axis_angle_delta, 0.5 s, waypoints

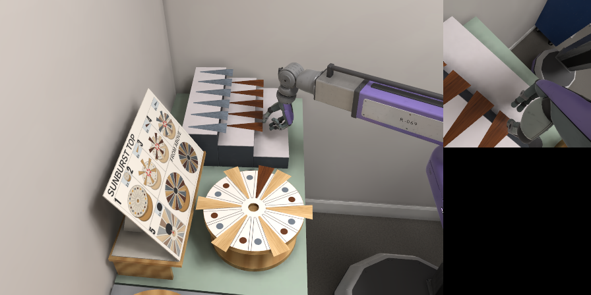R 618 -318 128, 71 3 -71, -70 -8 -71, 23, tips 15 29 122, 23 67 123, 6 67 123, -9 31 79, -18 32 70. Base. Camera 602 826 1109, 12 -71 -69, -99 -13 -4

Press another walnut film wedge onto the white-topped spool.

position: 2.6 0.1 -1.1; gripper: 2.0; thumb: 0.0 0.1 0.0; index: 0.0 -0.3 0.0; middle: 0.1 -0.1 -0.1; ring: 0.0 0.0 0.0; little: 0.0 0.0 0.0
